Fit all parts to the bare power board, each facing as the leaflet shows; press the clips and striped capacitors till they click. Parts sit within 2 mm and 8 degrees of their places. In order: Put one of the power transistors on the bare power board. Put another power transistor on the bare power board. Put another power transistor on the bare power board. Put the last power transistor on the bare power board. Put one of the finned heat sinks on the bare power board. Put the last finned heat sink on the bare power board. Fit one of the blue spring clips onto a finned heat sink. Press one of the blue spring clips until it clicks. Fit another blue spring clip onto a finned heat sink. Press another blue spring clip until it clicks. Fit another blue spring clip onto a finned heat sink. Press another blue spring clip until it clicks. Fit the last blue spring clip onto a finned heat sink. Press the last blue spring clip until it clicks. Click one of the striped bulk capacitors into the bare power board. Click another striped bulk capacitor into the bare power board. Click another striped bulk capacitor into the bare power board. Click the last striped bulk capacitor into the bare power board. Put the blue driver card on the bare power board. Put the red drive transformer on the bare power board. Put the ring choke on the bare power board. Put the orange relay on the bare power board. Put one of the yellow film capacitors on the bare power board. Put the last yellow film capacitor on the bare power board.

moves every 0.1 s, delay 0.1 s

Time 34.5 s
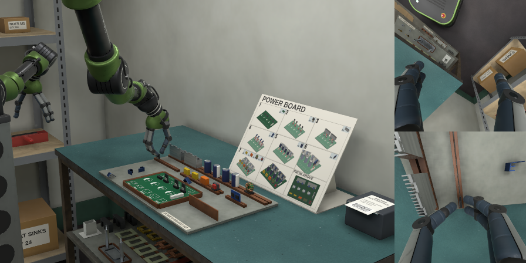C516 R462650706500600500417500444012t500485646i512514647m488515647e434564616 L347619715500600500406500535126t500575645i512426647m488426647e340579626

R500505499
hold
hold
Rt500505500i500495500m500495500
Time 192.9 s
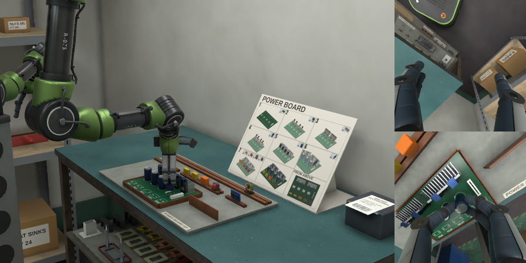C516 R476644624500600500500500400014t500485644i512516646m488515646e411577552 L347619714500600500406500535126t500575645i512426647m488426647e340579627

R499502501496500500500
R499503502494500499500
R499504503
R499505501
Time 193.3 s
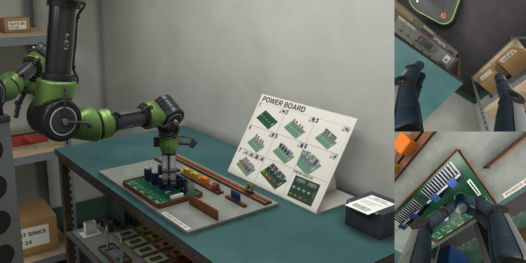C516 R476645625500600496500496400014t500485644i512516646m488515646e412577552 L347619714500600500406500535126t500575645i512426647m488426647e340579627

R500505500498500500500t500517493
R500505499
R500505499
R499507499
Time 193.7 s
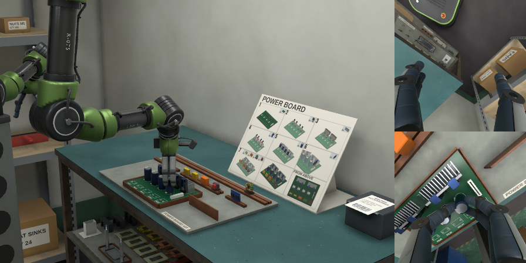C516 R476646625500600494500494400014t500484644i512516646m488515646e413578553 L347619714500600500406500535126t500575645i512426647m488426647e340579627

R499508499
R499509499
R499509499
R499510498
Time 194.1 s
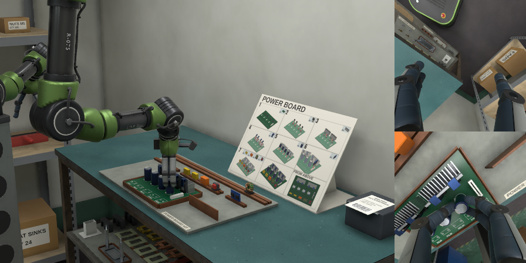C516 R476647625501600494500494400014t500484644i512516646m488515645e414578553 L346619714500600500406500535126t500575645i512426647m488426647e340579627

hold
hold
Rt500521491i500483494m500485495
hold
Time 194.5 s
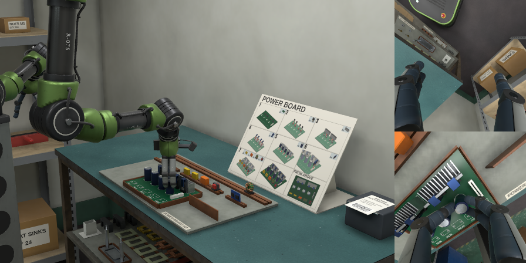C516 R476648625501600494500494400014t500484644i512516646m488515645e414578553 L346619714500600500406500535126t500575645i512426647m488426647e340579627

hold
R500504499500500500500t500510496i500491497m500492497
R500500499t500499501i500499500m500499500
Rt500498501i500501500m500501500
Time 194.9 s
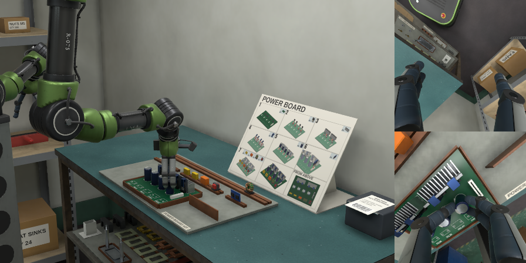C516 R476648625501600494500494400015t500485644i512517646m488516646e414578553 L346619714500600500406500535126t500575645i512426647m488426647e340579627

R500500499t500497500i500502499m500502499
Rt500497499i500502499m500502499
hold
Rt500498500i500502500m500501500
Ri500501500
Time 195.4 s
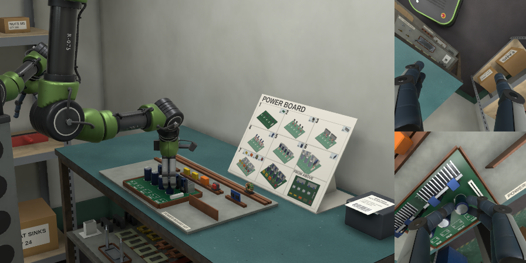C516 R476648625501600494500494400022t500480644i512520646m488519645e413578553 L347619714500600500406500535126t500575645i512426647m488426647e340579627

R500498499
R500492499
R500484499500501500500t500501501i500498501m500499501
R504476498500505500500t500502500i500498500m500499500
R511473497501510499500t500509497i500493498m500493498
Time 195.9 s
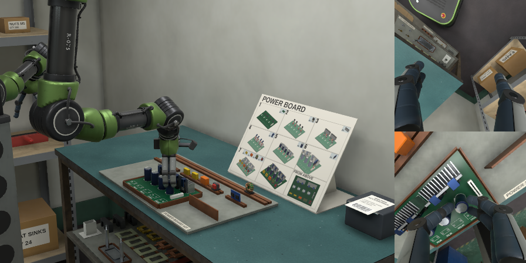C516 R476646625501600494500494400023t500480645i512520646m488520646e413578553 L347619714500600500406500535126t500575645i512426647m488426647e340579627

R525475493501517499500t500516494i500487496m500487496
R539482489502523499500t500500501i500499501m500499501
R553491486502530499500i500503502m500504502
R564499483502536499500t500501500i500498500m500499500
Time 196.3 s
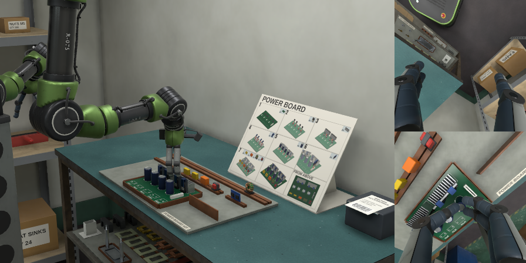C516 R482638624500600495485495401003t500491641i512511644m488511644e413578554 L347619714500600500406500535126t500575645i512426647m488426647e340579627

R569504482502540498500t500498502i500500501m500500501
R571506481502541498500t500504499i500496499m500496499
R568507482502539498500t500509497i500492498m500492498
R563508483502535499500t500498501i500501501m500501501
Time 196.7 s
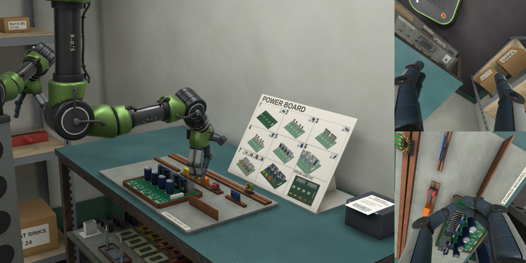C516 R503639619500600497447498415010t500486644i512513646m488513646e420579561 L347619714500600500406500535126t500575645i512426647m488426647e340579627

R553509485502529499500
R543509488501522499500
R529511492500515499500
R517511495
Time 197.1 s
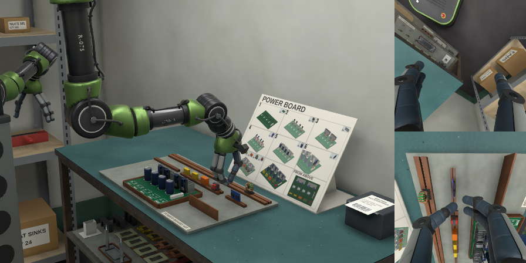C516 R521641614499600500422499438010t500486645i512513646m488513646e430579567 L347619714500600500406500535126t500575645i512426647m488426647e340579627

R507509497500504499500i500501500
hold
hold
hold
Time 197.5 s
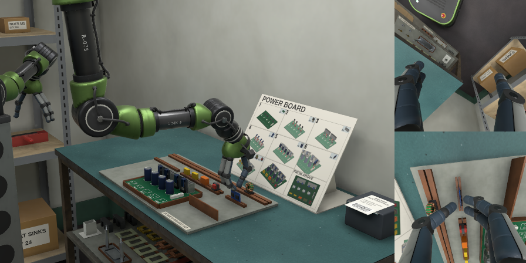C516 R526645613500600500417500444012t500485645i512514647m488514646e433579568 L347619714500600500406500535126t500575645i512426647m488426647e340579627

hold
R499505500
R498510500
R498513500
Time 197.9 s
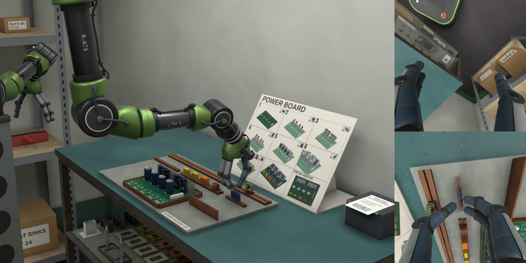C516 R526645613500600500417500444012t500485645i512514647m488514646e433579568 L347619714500600500406500535126t500575645i512426647m488426647e340579627

R498513499
R499509499
hold
hold
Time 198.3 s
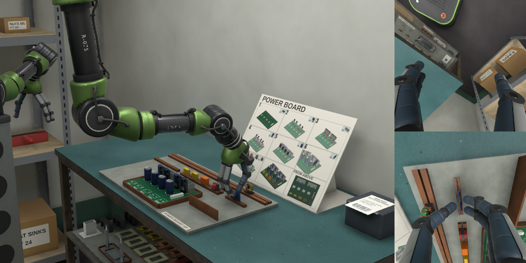C516 R525649613500600500417500444012t500485645i512514647m488514646e433579568 L347619714500600500406500535126t500575645i512426647m488426647e340579627

Rt500504500i500496500m500496500
Ri500495500m500495500
Rt500505500i500495500
Rt500505500i500495500m500495500
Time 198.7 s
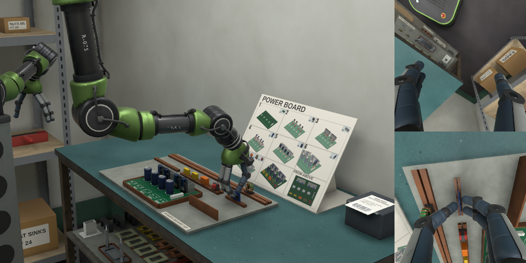C516 R525650613500600500417500444006t500488645i512511647m488511647e433579568 L347619714500600500406500535126t500575645i512426647m488426647e340579627

Rt500504500i500495500m500495500
Rt500505500i500495500m500495500
Rt500502499i500498499m500498499
Rt500505497i500496497m500496497
